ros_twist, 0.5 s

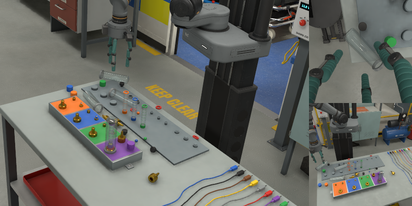R 384 -200 88, 0 1 -100, 70 71 0, 76. Base. Camera 1232 1496 990, -46 -74 -50, -87 48 9

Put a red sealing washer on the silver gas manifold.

twist: {linear: {x: -0.010, y: 0.011, z: -0.091}, angular: {x: 0.00, y: 0.00, z: 0.00}}
gripper: {position: 0.076}
cmd_vel: {linear: {x: 0.000, y: 0.000}, angular: {z: 0.000}}
